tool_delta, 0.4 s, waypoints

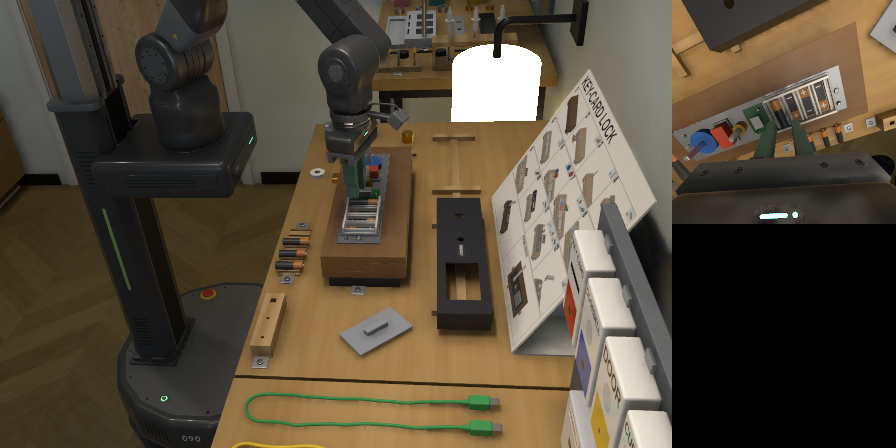R -12 607 1007, 0 100 0, -40 0 -91, 22. Camera 721, -4 56 83, 100 8 0

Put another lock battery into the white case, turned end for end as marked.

R473516499500500588500
